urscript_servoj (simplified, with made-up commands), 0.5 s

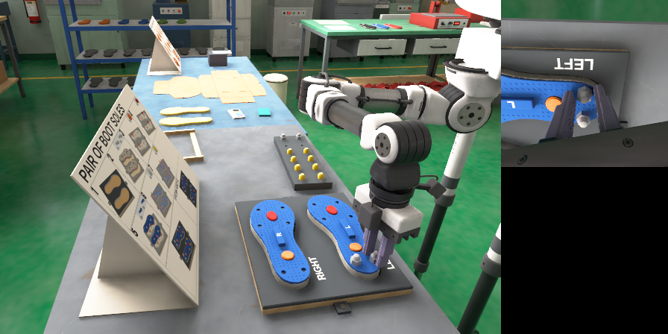R joints 1 94 -82 109 -84 97 -99, 524 376 51, 0 -1 -100, -45 89 -1, 25. Torso joints 575. Base. Camera 743 902 510, 2 -88 -48, -100 -3 2
servoj([0.0253, 1.6334, -1.4363, 1.8987, -1.4677, 1.6844, -1.7247])
rq_move(198)
set_torso([0.575])
set_base([0.000, 0.000, 0.0000])

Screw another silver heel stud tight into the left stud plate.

servoj([0.0272, 1.6179, -1.4240, 1.9041, -1.4826, 1.6959, -2.3801])
rq_move(255)
set_base([0.000, 0.000, 0.0001])
